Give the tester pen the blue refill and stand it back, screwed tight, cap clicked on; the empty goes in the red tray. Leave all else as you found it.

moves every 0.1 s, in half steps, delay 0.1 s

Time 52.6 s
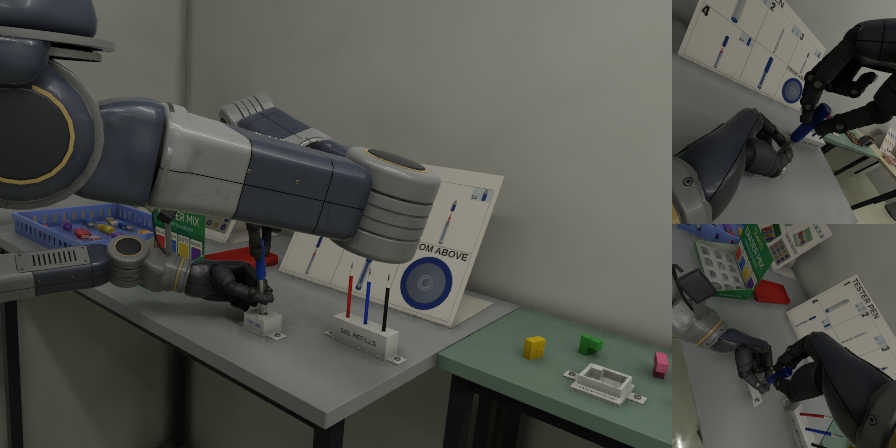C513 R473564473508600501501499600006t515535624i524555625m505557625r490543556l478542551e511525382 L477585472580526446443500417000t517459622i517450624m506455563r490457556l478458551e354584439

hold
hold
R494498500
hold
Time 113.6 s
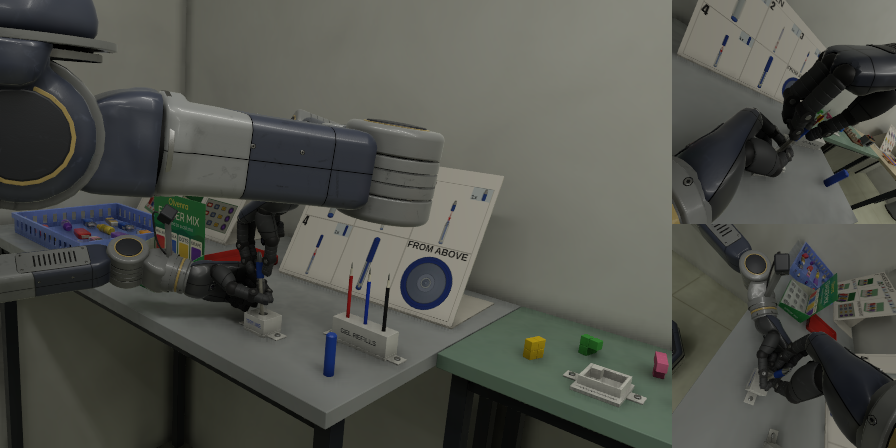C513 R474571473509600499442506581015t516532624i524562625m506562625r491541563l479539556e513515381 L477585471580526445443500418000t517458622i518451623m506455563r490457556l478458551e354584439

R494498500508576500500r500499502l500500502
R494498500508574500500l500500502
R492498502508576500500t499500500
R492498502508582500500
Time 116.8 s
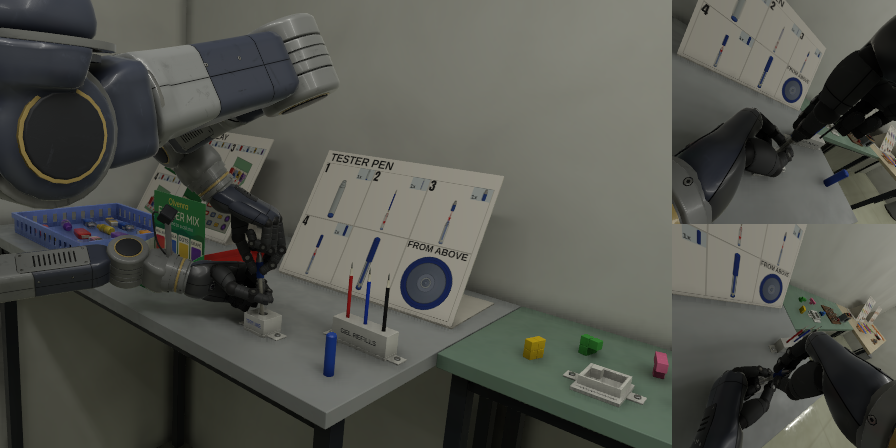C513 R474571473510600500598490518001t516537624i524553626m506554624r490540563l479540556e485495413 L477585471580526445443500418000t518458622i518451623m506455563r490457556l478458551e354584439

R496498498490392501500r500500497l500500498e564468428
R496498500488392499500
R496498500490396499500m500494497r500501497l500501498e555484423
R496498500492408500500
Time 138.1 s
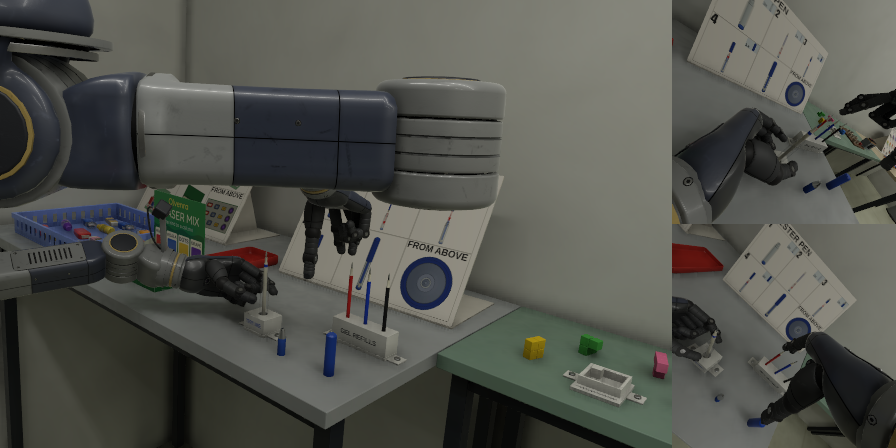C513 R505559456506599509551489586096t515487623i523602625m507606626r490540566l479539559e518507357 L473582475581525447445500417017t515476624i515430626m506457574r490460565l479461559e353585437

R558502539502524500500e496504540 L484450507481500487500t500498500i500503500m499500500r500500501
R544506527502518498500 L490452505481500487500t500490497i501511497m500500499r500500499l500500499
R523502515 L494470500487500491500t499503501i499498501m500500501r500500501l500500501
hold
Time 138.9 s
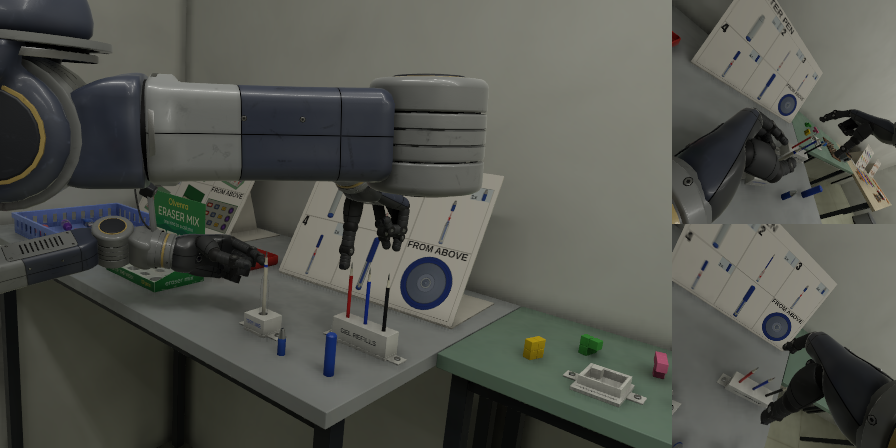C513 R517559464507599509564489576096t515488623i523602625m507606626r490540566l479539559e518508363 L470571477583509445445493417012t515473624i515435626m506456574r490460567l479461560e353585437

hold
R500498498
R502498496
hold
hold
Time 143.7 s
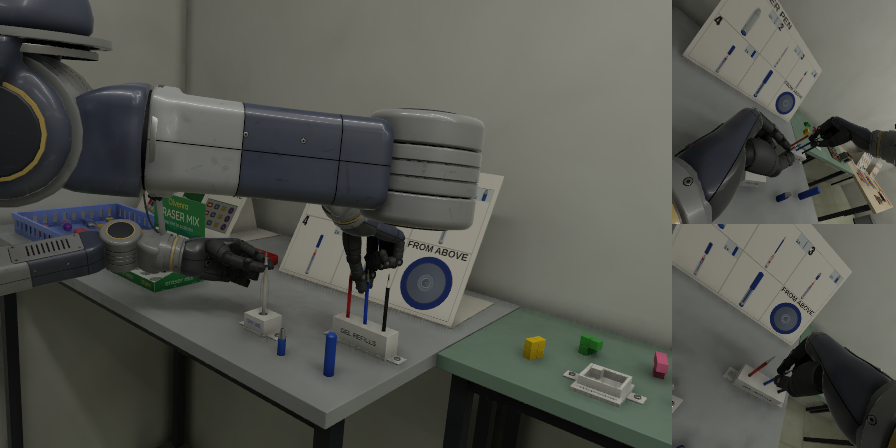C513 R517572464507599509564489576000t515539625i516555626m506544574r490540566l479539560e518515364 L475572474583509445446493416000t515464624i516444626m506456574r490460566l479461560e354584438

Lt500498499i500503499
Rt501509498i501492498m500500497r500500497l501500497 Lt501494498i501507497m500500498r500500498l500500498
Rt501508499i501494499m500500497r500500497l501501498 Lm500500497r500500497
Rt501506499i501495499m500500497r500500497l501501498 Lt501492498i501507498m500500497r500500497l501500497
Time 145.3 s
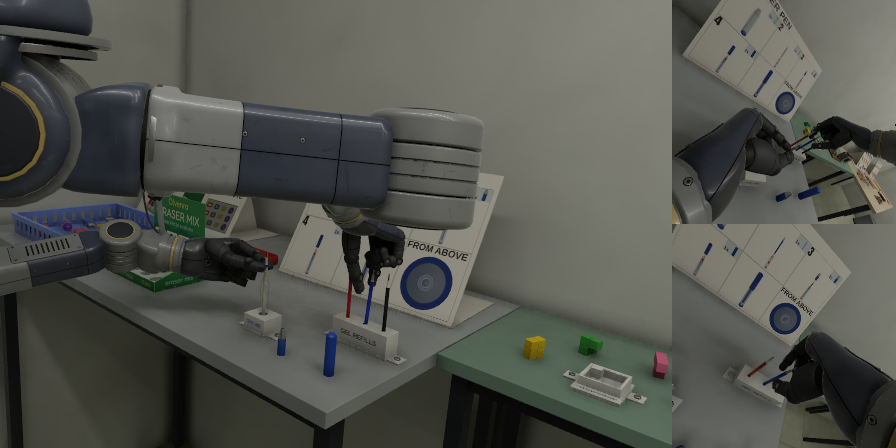C513 R517571464507599509564489576007t515531625i515563625m506544573r490541564l478540558e518515364 L475572474583509445446493416000t515462624i516446626m506455564r490458558l479459552e354584438

hold
hold
Rr500499501l501500501
hold
Rm499500503
hold
hold
Rm500501502
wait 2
R498498500
R498494500
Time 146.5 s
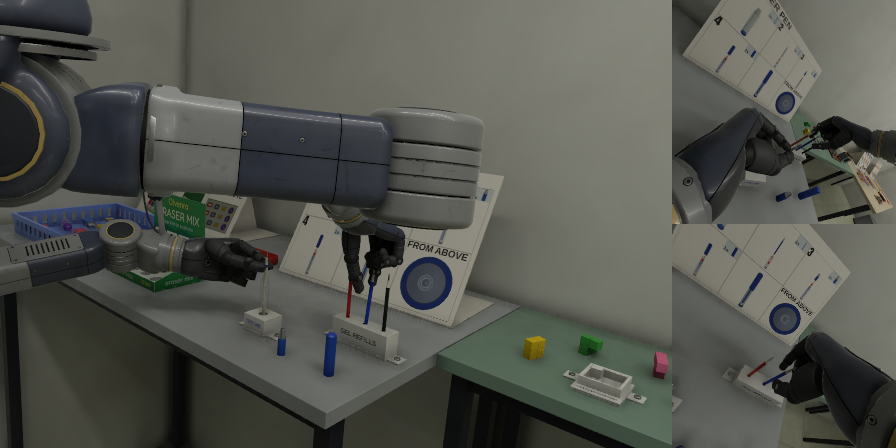C513 R517571464507599509564488576007t515531625i515563625m506543575r490540566l479539560e518515364 L475572474583509445446493416000t515462624i516446626m506455564r490458558l479459552e354584438

R498494500m500501501
R498494498m500500499
Rm500500498
hold
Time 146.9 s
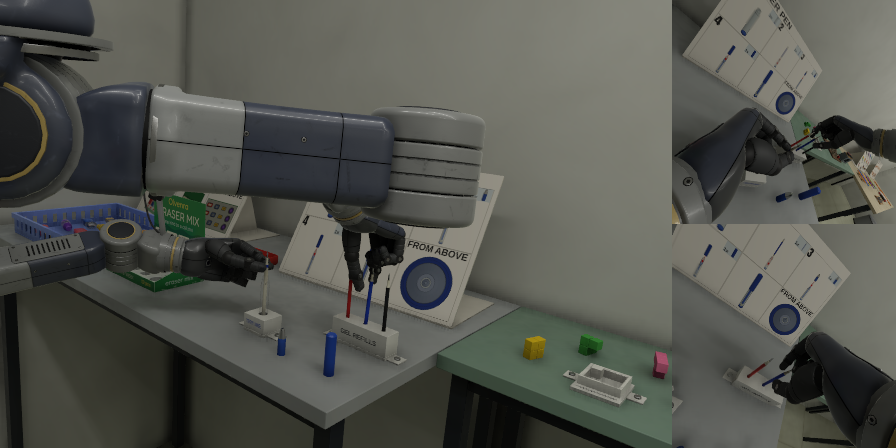C513 R517570464507599509564489576008t515531625i515563625m506544576r490540566l479539560e518515364 L475572474583509445446493416000t515462624i516446626m506455564r490458558l479459552e354584438

hold
hold
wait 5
R504500498500502504500
R510502497500502508500
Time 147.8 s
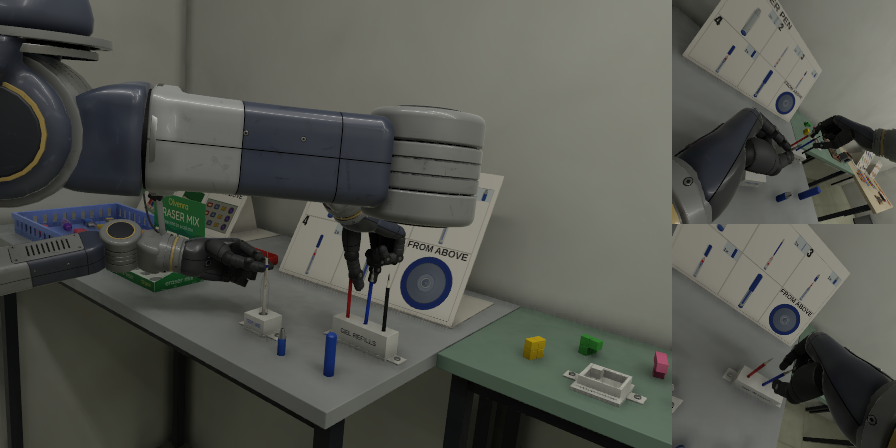C513 R517570464507599509564489576008t515531625i515563625m506544575r490540566l479539560e518515363 L475572474583509445446493416000t515462624i516446626m506455564r490458558l479459552e354584438

R508504498
R502506500500500504500
R498506500
hold
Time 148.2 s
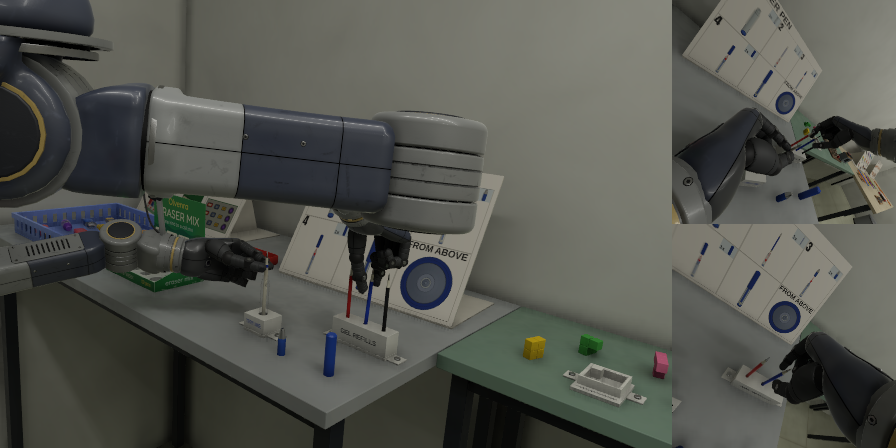C513 R518572464502600509565492575008t515531625i515563625m506544575r490540566l479539560e518516363 L475572474583509445446493416000t515462624i516446626m506455564r490458558l479459552e354584438

hold
R498498498
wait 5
Rt500506500i501495500
hold
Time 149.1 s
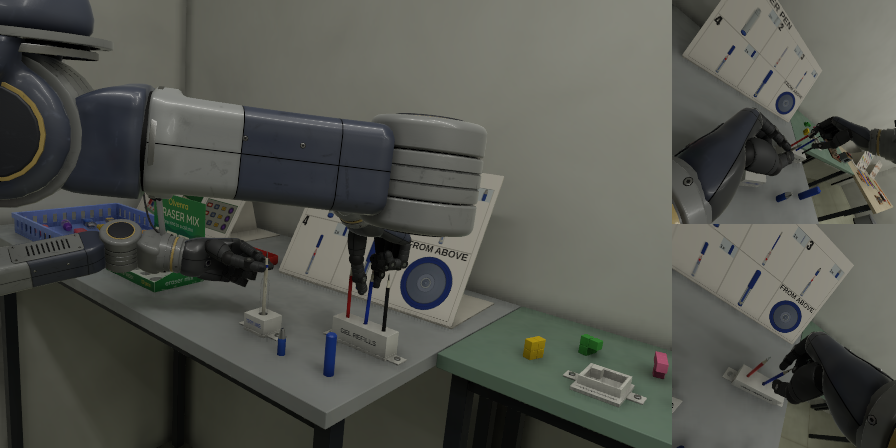C513 R518572464502600509565492575006t515532625i515562625m506544575r490540566l479539560e518516363 L475572474583509445446493416000t515462624i516446626m506455564r490458558l479459552e354584438

Rt500506500i501495500
Rt500505500i500495500
Rt500505500i500495500
Rt500505500i501495500
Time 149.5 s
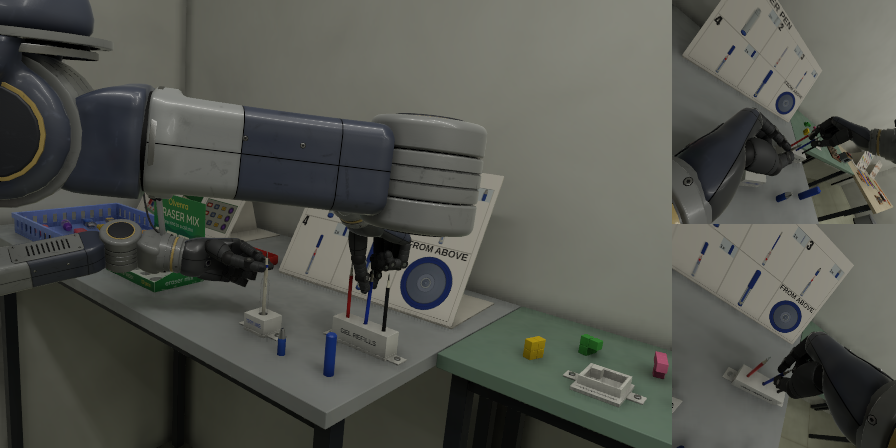C513 R518572464502600509565492575000t515538625i516556626m506544574r490540566l479539560e518516363 L475572474583509445446493416000t515462624i516446626m506455564r490458558l479459552e354584438

Rt500503499i501497499
Rt500506497i501493497m500500497r500501498l500500498
Rt500506497r500500497
Rt500507498i500494498m500500497r500500497l500500497
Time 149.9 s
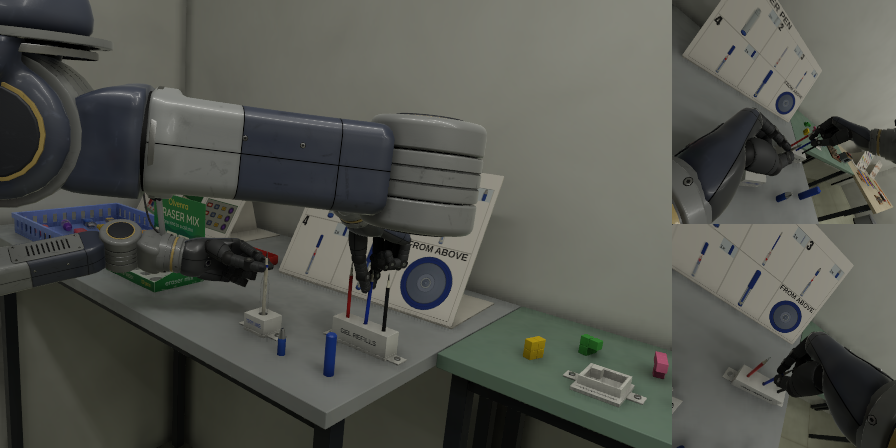C513 R518572464502600509565492575000t515539624i516554625m506544572r490540564l479539558e518516363 L475572474583509445446493416000t515462624i516446626m506455564r490458558l479459552e354584438

Rt500506499i500495499m500500497r500500497
Rt500503499i500498499m500500499r500500499l500500499
Rt500499500i500499500m500500501r500500502l500500501
Rt500498500i500501500m500500502r500500502
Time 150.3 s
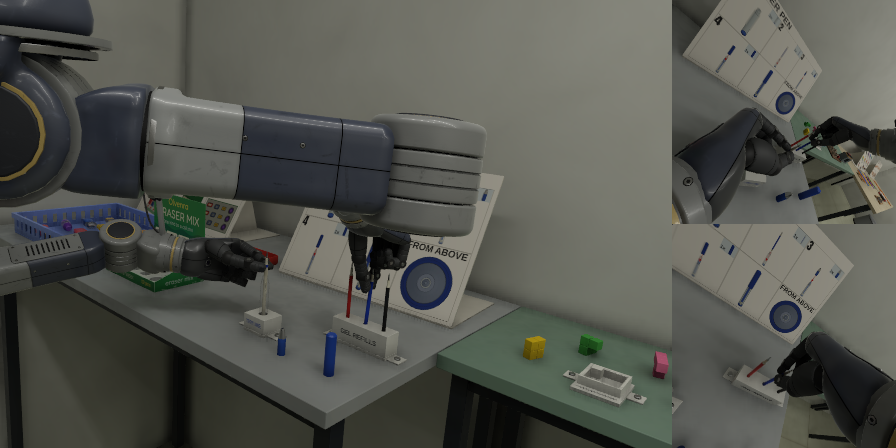C513 R518572464502600509565492575000t515539625i516555626m506544571r490540563l479539557e518516363 L475572474583509445446493416000t515462624i516446626m506455564r490458558l479459552e354584438

Rt500497500i500502500
Rt500496499i500504499l500500501
hold
Rt500497500m500500501r500500501
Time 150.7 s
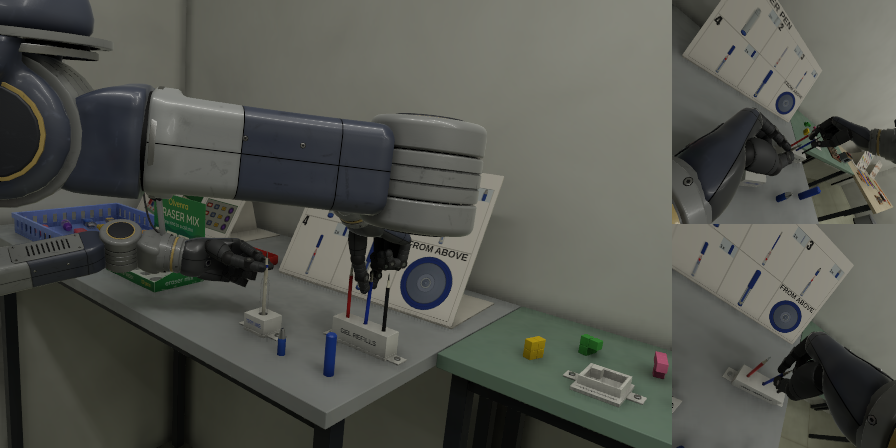C513 R518572464502600509565492575000t515536624i516558625m506544572r490540564l478539558e518516363 L475572474583509445446493416000t515462624i516446626m506455564r490458558l479459552e354584438

Ri499502500
R500498498m500500502r500500501l501500501
Rr500500501
R502498498i500501501
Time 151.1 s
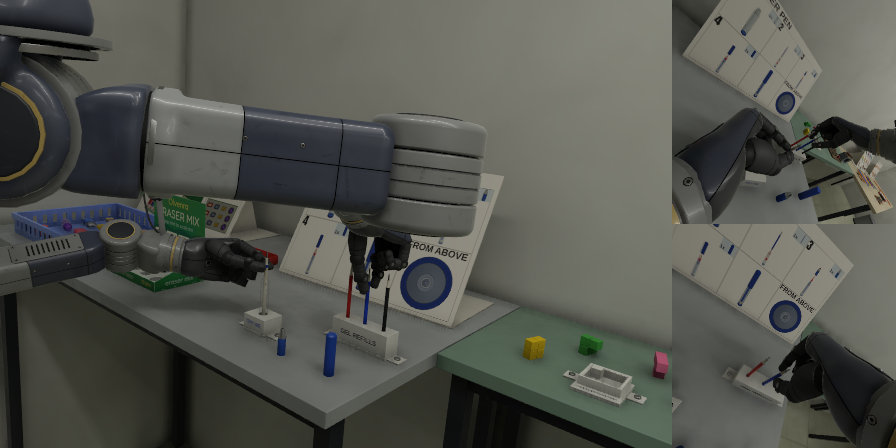C513 R518572464502600509565492575004t515533624i516560625m506544574r490540565l479539559e518516362 L475572474583509445446493416000t515462624i516446626m506455564r490458558l479459552e354584438

hold
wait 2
Rt500505500i501494500
hold
Rt500505500i501493500m500499500 Lt502494498r500499499
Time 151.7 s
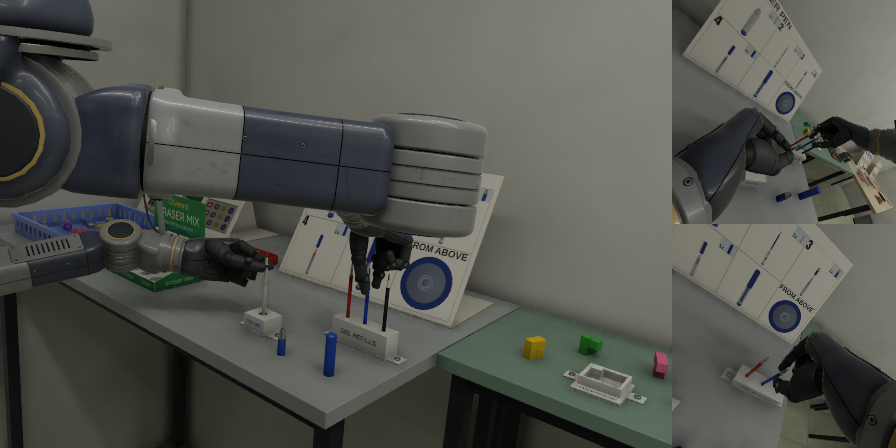C513 R519572464502600509565492575001t515535624i516558626m506544574r490540566l479539559e518516362 L475572474583509445446493416000t515462624i516446626m506455564r490458558l479459552e354584438

Rt500505500i500494499
Rt500501500i500497499
Rt501505498i501493498m500500499r500500499l500500499
Rt501507497i501493497m500500497r500500497l500500497
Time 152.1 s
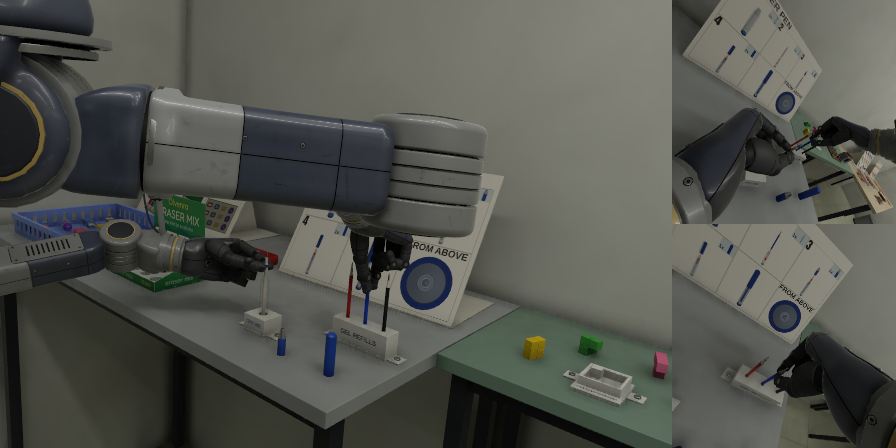C513 R519572464502600509565492575000t515538625i516554626m506543574r490540566l479539559e518516362 L475572474583509445446493416000t516462624i516446626m506455564r490458557l479459552e354584438

Rt501505498i501494498
Rm500500497r500500497l500500497
Rm500500497r500501498l500501498
hold
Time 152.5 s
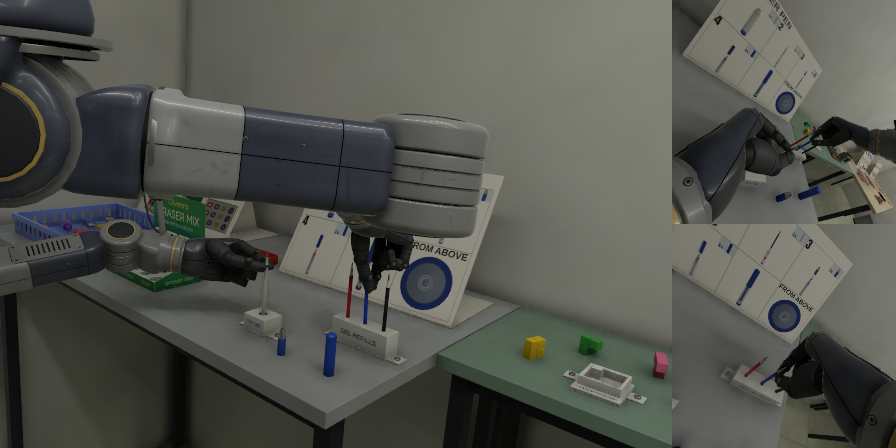C513 R519572464502600509566492575000t515540624i517551625m506543570r490540562l479539556e518516362 L475572474583509445446493416000t516462624i516446626m506455564r490458557l479459552e354584438

hold
Rt501500500i500499500m500500501l500500501
Rt500495501i499506501m500500503r500500502l500500502
Rt501491501i499511500m500500505r499501503l500500503
Rt501491501i499511500r499501503l500500502
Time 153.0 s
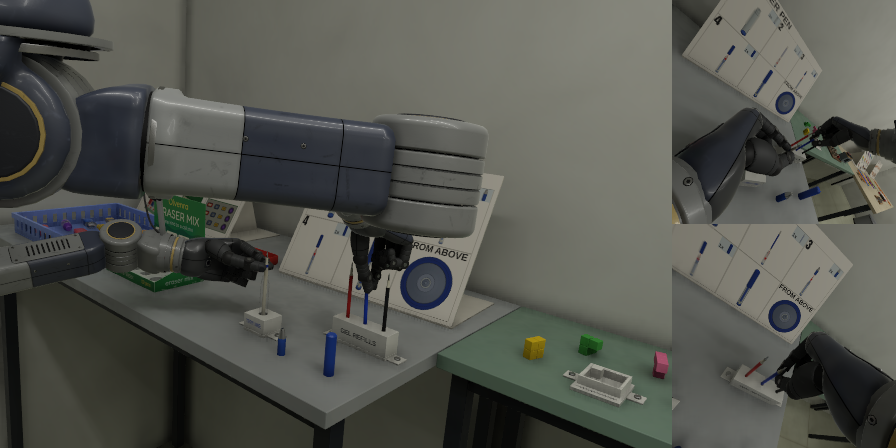C513 R519572464502600509565492575000t515536624i516556626m506543572r490541563l479540557e518516362 L475572474583509445446493416000t516462624i516446626m506455564r490458557l479459552e354584438

Rr500500502l500500502
hold
Rr500499501l500499501
Rr500499501
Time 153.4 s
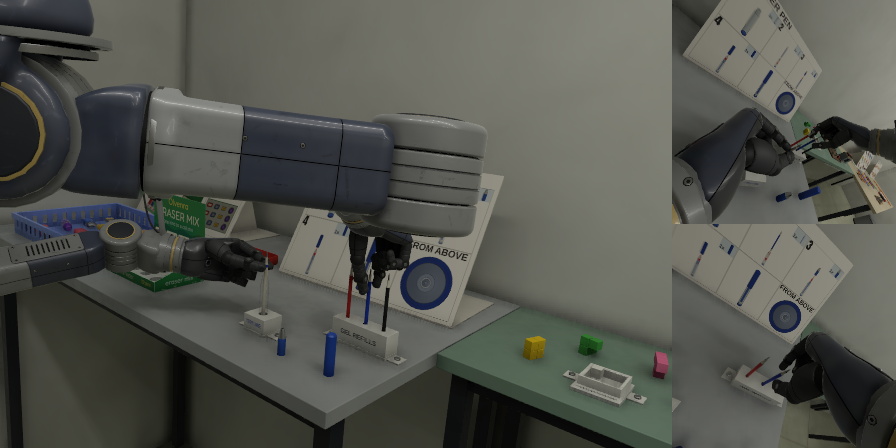C513 R519572464502600509565492575008t515530625i516563626m506543574r490541565l478540559e518516362 L475572474583509445446493416000t516462624i516446626m506455564r490458557l479459552e354584438

hold
hold
Rl501500500
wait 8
R494498498500500494500
R490498499501500490500 Lt500494498i501507497
R492498500502498492500e500490504
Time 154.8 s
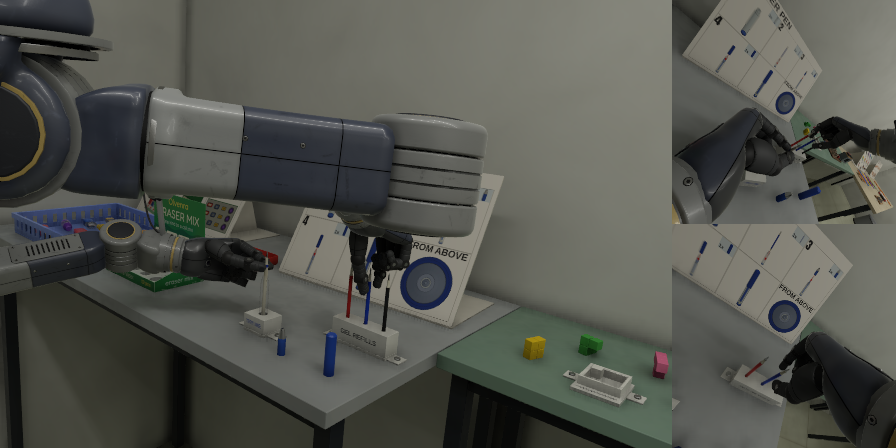C513 R518572464505599509565490575008t515530625i516563626m506543574r490540566l479539559e518516363 L475572474583509445446493416000t516462624i516446626m506455564r490458557l479459552e354584438

Re500494502
hold
R498498498
hold
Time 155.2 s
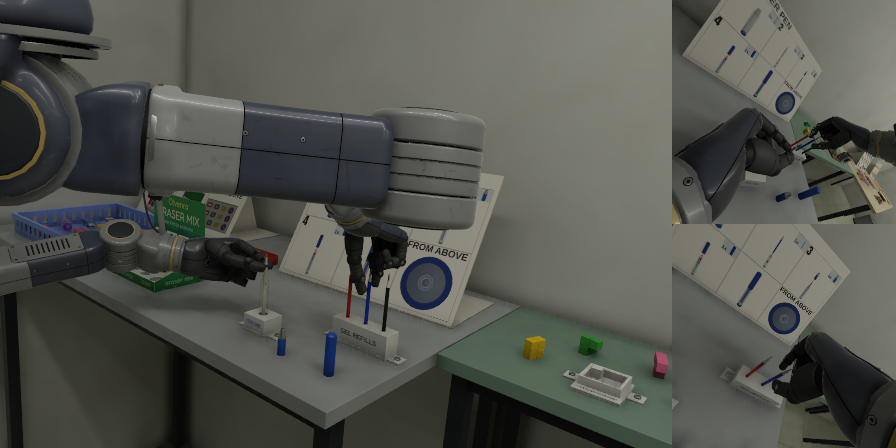C513 R518572464507599509564488576008t515530625i516563626m506543574r490540566l479539559e518515363 L475572474583509445446493416000t515463624i516447625m506455564r490458557l479459552e354584438

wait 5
R500498498
hold
hold
Rt500506500i500495500
Ri500494500
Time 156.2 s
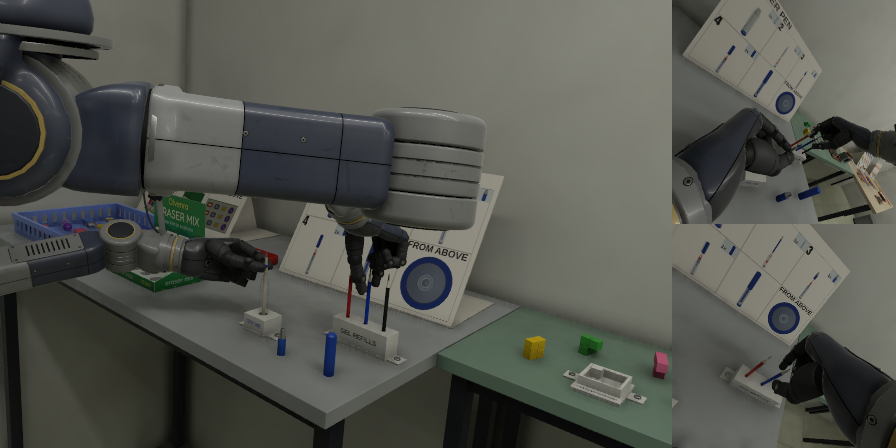C513 R518571464507599509564488576008t515530625i516563626m506543574r490540566l479539559e518515363 L475572474583509445446493416000t515463624i516447625m506455564r490458557l479459552e354584438

Rt500506500i501494500
Rt500506500i501494500
Rt500506500i501494500
hold
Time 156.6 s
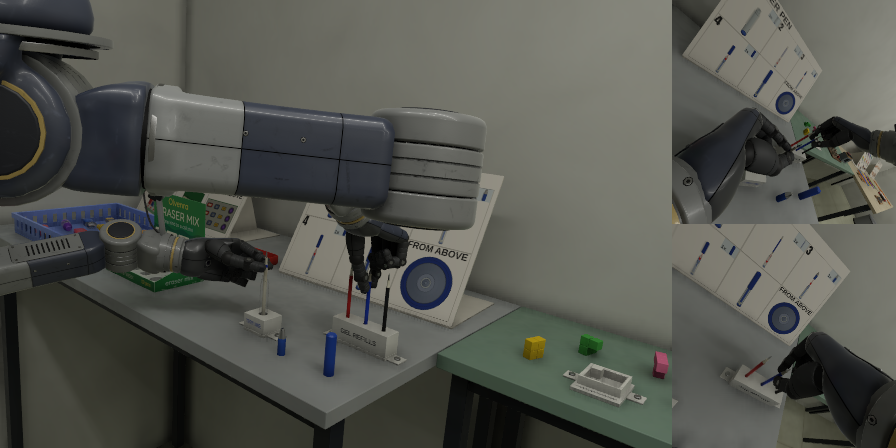C513 R518571464507599509564488576000t515538625i516556626m506543574r490540566l479539559e518515363 L475572474583509445446493416000t515463624i516447625m506455564r490458557l479459552e354584438

Rt500505498i501494498
Rt500508496i501491496m500500497r500500497l500500497
hold
Rt501511497i501490497m500500497r500500497
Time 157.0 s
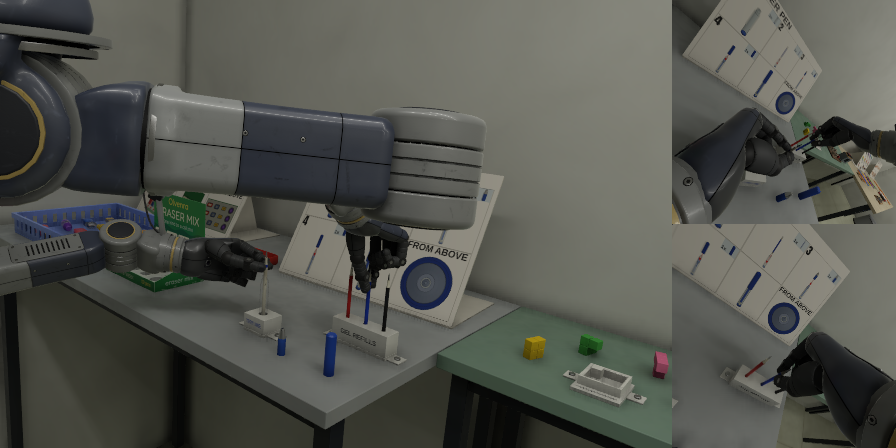C513 R518571464507599509564488576000t515538625i516554626m506543572r490540564l479539558e518515363 L475572474583509445446493416000t515463624i516447625m506455564r490458557l479459552e354584438

Rm500500497r500500497l501501498
Rm500500497l501501498
Rm500500497r500500497l500501498
L498498498
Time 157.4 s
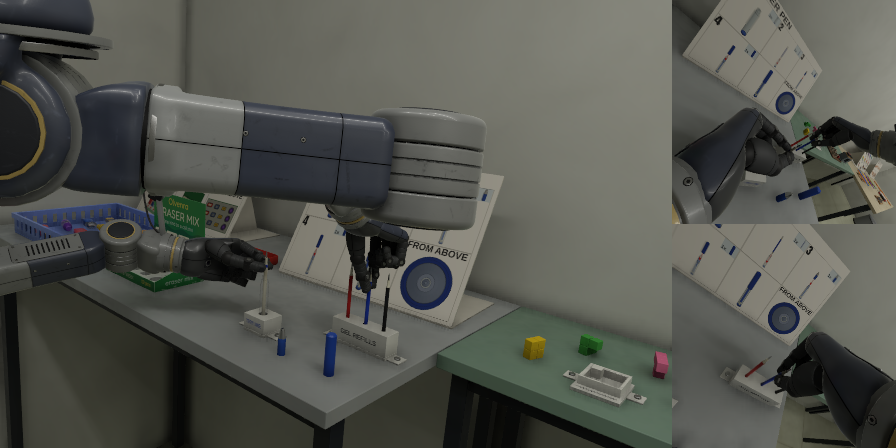C513 R518571464507599509564488576000t515539625i516555626m506544569r490540561l479540555e518515363 L475572474583509445446493416000t515463624i516447625m506455564r490458557l479459552e354584438

R498490498t502510497m500500497r500501498l500500498 L498490498
R498478498 L498478498
R498462500 L498462498
R498450498m500501499r499501499l500501499 L498450498
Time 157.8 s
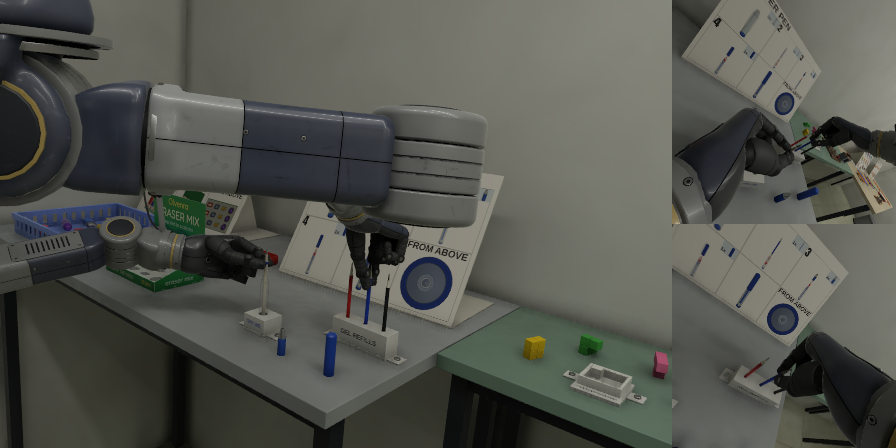C513 R518568464507599509564488576000t515539625i516555626m506544565r490541559l479540553e518513363 L475568474583509445446493416000t515463624i516447625m506455564r490458557l479459552e354584440

R498442498e500466502 L498442498e495490542
R500438498e498462502 L498438498t501493498i501506498
R498436500e498464500 L498436500
R498438500 L498438498
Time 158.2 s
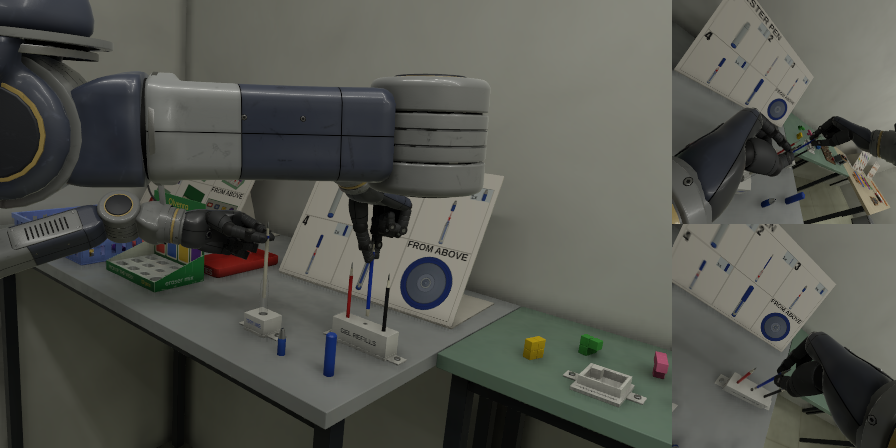C513 R518556464508599509564488576000t515539625i516555626m506545565r490542558l478541552e518505362 L475556474583509445446493416000t515463624i516447625m506455564r490458557l479459552e353581449

R498446498 L498444498
R498454498 L500454498
R500474498 L500474498
L498492498
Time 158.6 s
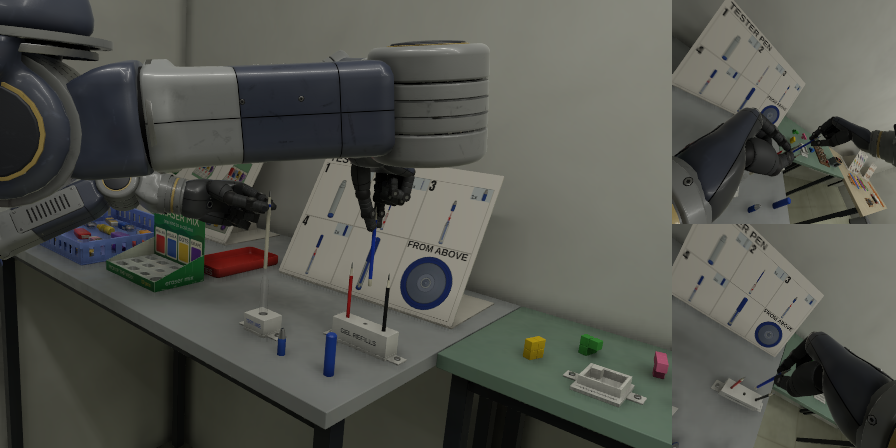C513 R518545464507599509564488576000t515539625i516555626m506545565r490542558l478541552e517501362 L475545474583509445446493416000t515462624i516446625m506455564r490458557l479459552e354579454

hold
R498498498
hold
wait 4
B503500500
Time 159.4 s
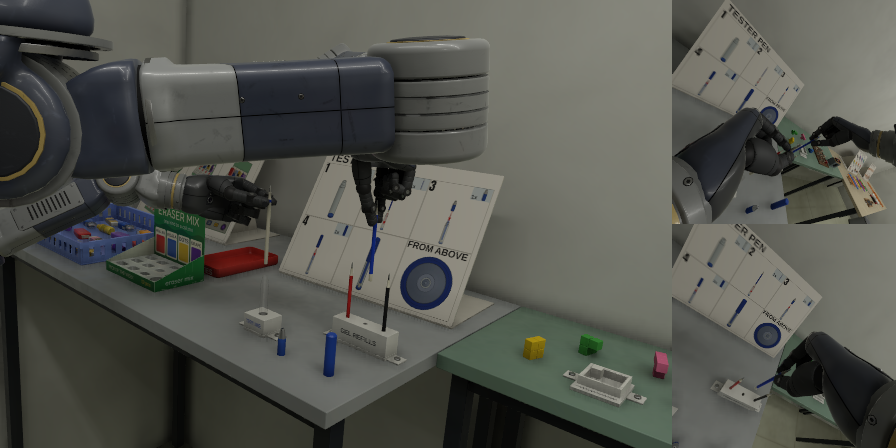C513 R518545464507599509564488576000t515539625i516555626m506545565r490542558l478541552e517501362 L475545474583509445446493416000t515462624i516446625m506455564r490458557l479459552e354579454

B513500500
B526500500
B537500500
B542500500
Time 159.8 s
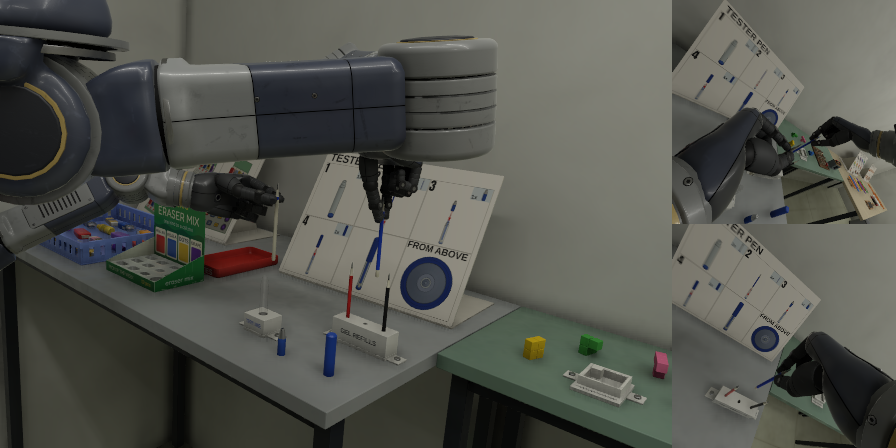C513 R524544471508599509564488576000t515539625i516555626m506545565r490542558l478541552e524501370 L481544481583509445446493416000t515462624i516446625m506455564r490458557l479459552e361579462

B542500500
B535500500
B523500500
B509500500
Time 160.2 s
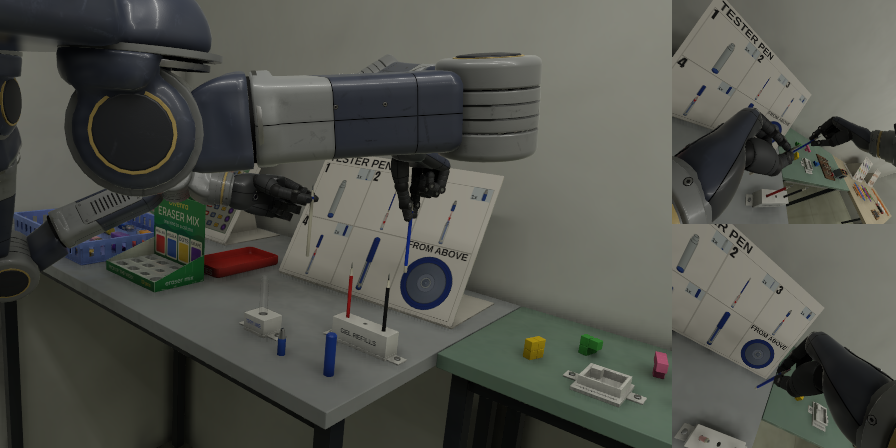C513 R535546484507599509564489576000t515539625i516555626m506545565r490542558l478541552e533501381 L492546494583509445446493416000t515462624i516446625m506455564r490458557l479459552e371579473

L491492490
hold
hold
hold
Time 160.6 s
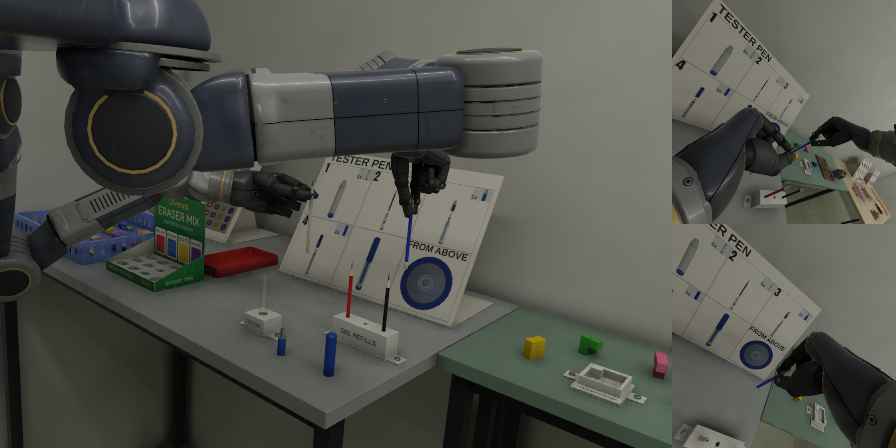C513 R534544482508599510564488576000t515539625i516555626m506545565r490542558l478541552e534501381 L490544492583509445446493416000t515462624i516446625m506455564r490458557l479459552e371579473

hold
hold
hold
hold
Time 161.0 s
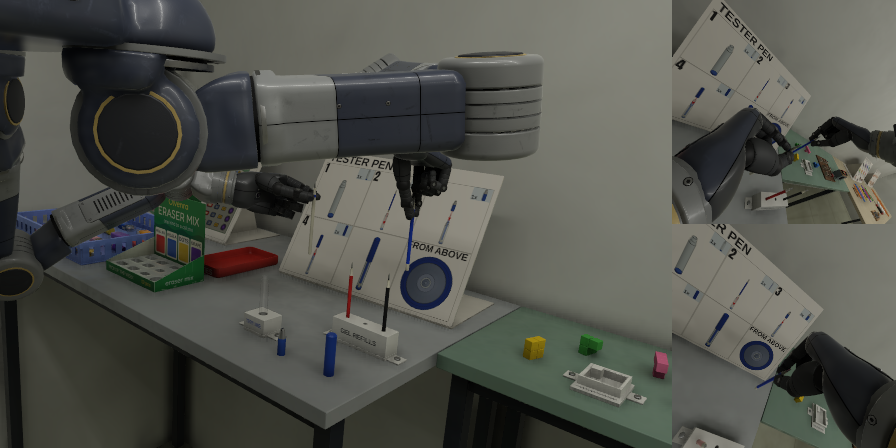C513 R534545483507599509564488576000t515539625i516555626m506545565r490542558l478541552e534501381 L491545493583509445446493416000t515462624i516446625m506455564r490458557l479459552e371579473

hold
L489506519499496512500
L480514539497490524500
L473518550496486530500
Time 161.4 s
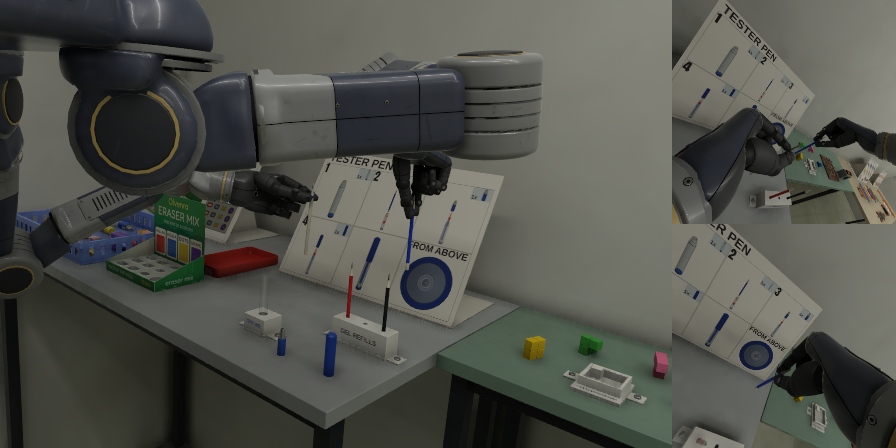C513 R534545483507599509564488576000t515539625i516555626m506545565r490542558l478541552e534501381 L490546496584514447448489415000t515462624i516446625m506455564r490458557l479459552e371578474

L469518550496486532500
L469518552496486534500
L471520552496486534500e495462554
L473520552496486534500
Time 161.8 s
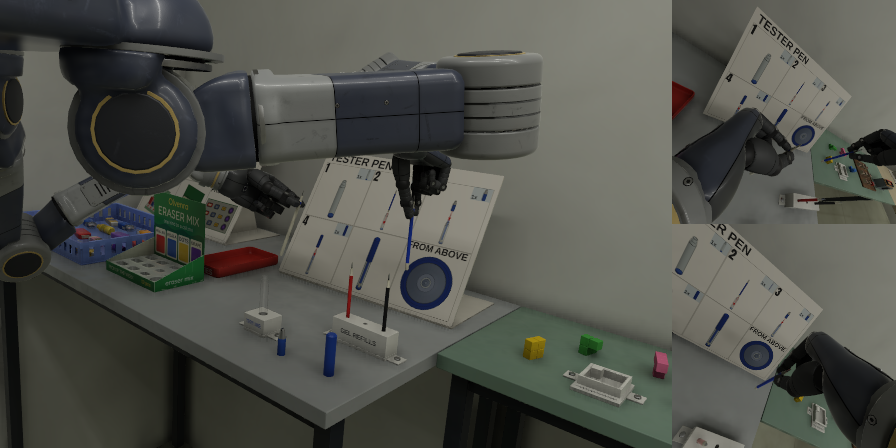C513 R534545483507599509564488576000t515539625i516555626m506545565r490542558l478541552e534501381 L483552509583535456464474410000t515462624i516446625m506455564r490458557l479459552e369572485

L473520552496484534500
Rt503510497r500501499 L473518552496486534500
L473520552496486534500
L473520552496486534500
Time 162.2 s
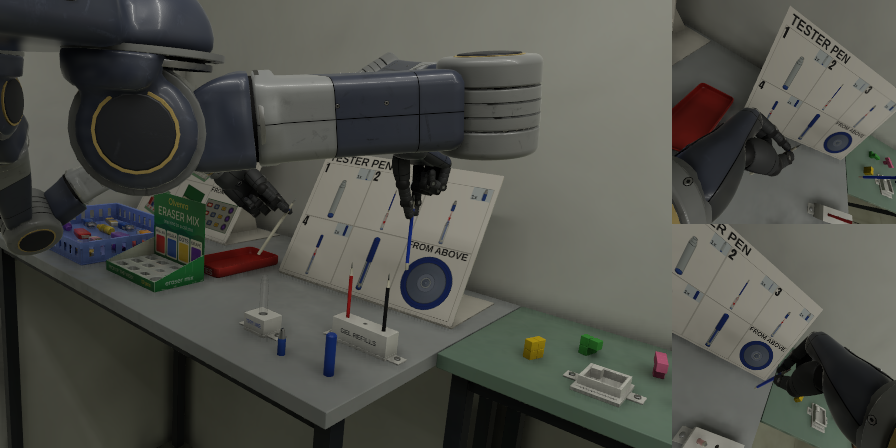C513 R534545483507599509564488576000t516539625i516555626m506545565r490542557l478542552e534501381 L477557522576554464482464409000t515462624i516446625m506455564r490458557l479459552e370563495

L475520552496486536500e513448545
L475520554496486536500e515446543
L475520554496486534500e518450537
L475520552496486534500e522452533
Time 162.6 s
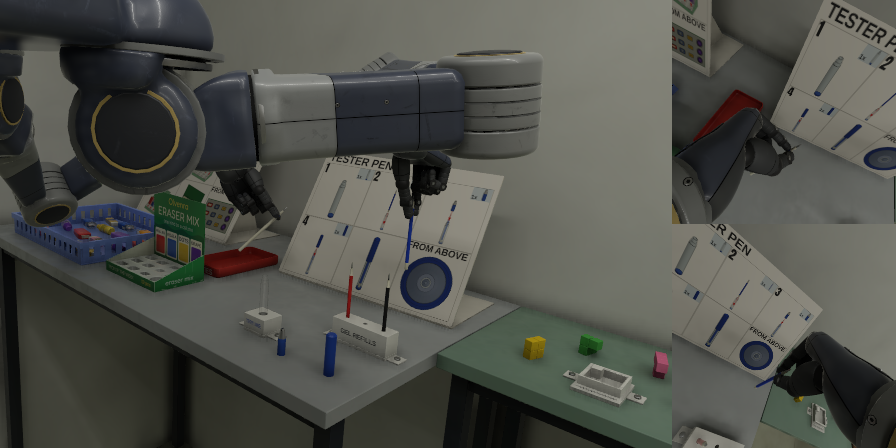C513 R534545483507599509564488576000t516539625i516555626m506545565r490542557l478542552e534501381 L471563534563572469503459409000t515462624i516446625m506455564r490458557l479459552e373552504

L475520552498486534500e528452530
L475520554498484534500e532454526
L475522554496484534500e537454524
L475522552496486534500
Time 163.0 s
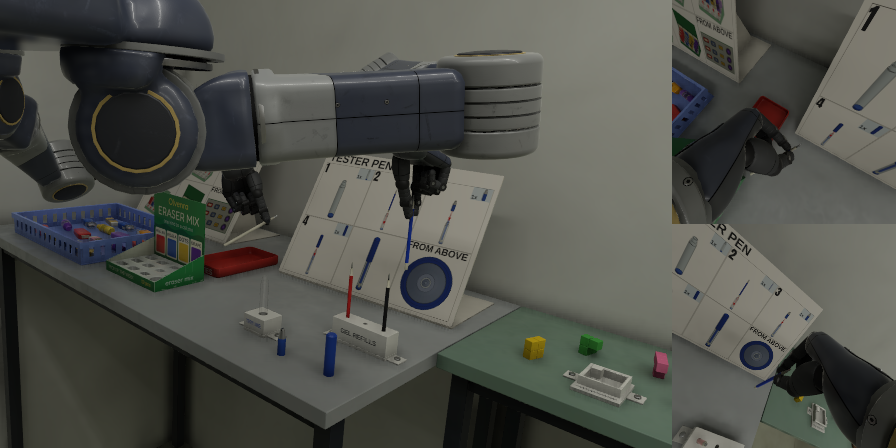C513 R534545483507599509564488576000t516539625i516555626m506545565r490542557l478542552e534501381 L465568546545585473524459412000t515462624i516446625m506455564r490458557l479459552e379542509

L477522551496486534500
L477522553496486534500
L477522551498486534500
L479518545498488528500
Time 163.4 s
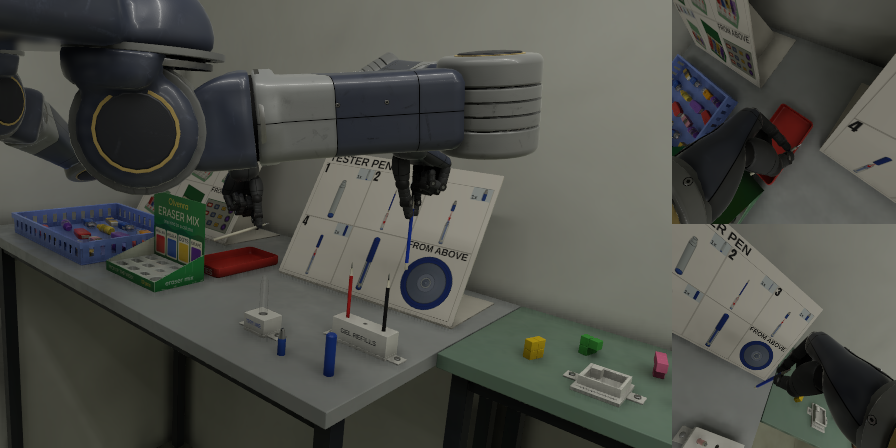C513 R534545483507599509564488576000t516539625i516555626m506545565r490542557l478542552e534501381 L460574558525593474543465416000t515462624i516446625m506455564r490458557l479459552e390533512

L482512533497490522500
L489506517501494512500
Rt501510497i502489496 L496500504502498504500
hold
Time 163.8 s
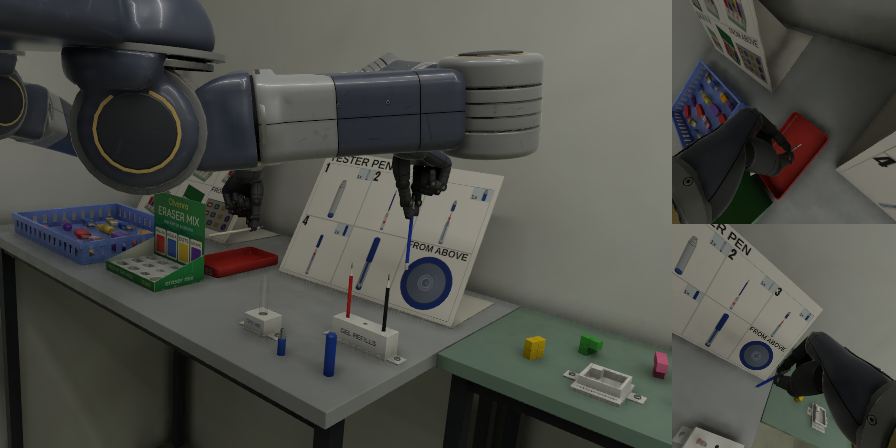C513 R534545483507599509564488576000t516539625i516555626m506545565r490542557l478542552e534501381 L457576563516595474550469419000t515462624i516446625m506455564r490458557l479459552e396530512

hold
L496524500500502500500
L494550502500504500500
L496560502
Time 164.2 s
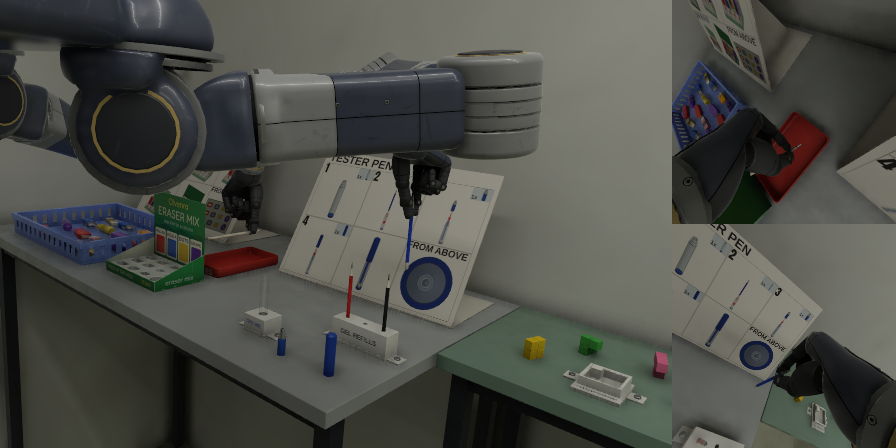C513 R534545483507599509564488576000t516538625i516554626m506545565r490542557l478542552e534501381 L457579564516595473549469419000t515462624i516446625m506455564r490458557l479459552e396530512

L496556500t502493498e502518494
L498542498
L498526496
L500518496
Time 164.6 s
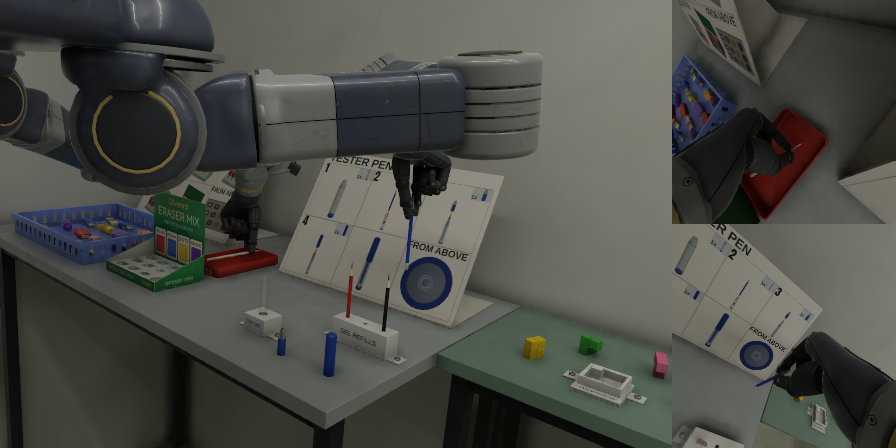C513 R534545483507599509564488576000t516538625i516554626m506545565r490542557l478542552e534501381 L457591564516595473548469418000t516462624i516446625m506455564r490458557l479459552e396536510

L500516498
L498510498
hold
hold
